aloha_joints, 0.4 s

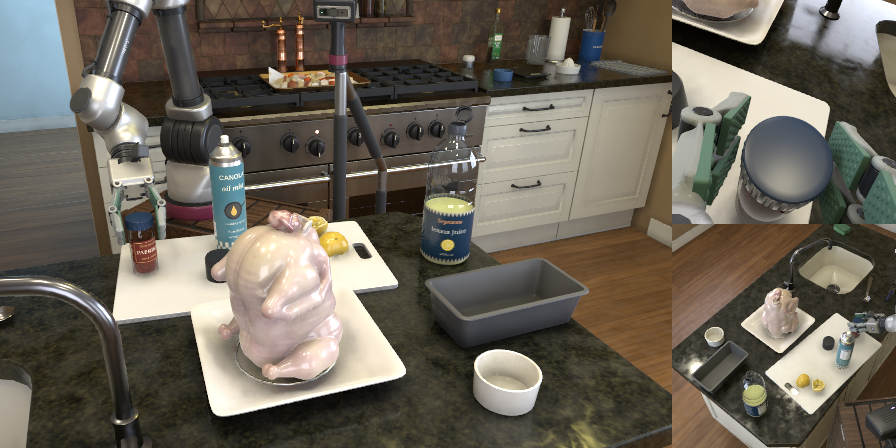R joints -7 4 135 103 32 -130, 694 115 104, 58 58 -57, 71 -70 0, 59. Camera 1452 833 579, -83 -36 -43, -40 92 1
[-0.123, 0.076, 2.359, 1.800, 0.550, -2.262, 0.53]

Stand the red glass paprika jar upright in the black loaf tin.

[-0.123, 0.076, 2.359, 1.796, 0.551, -2.259, 0.33]
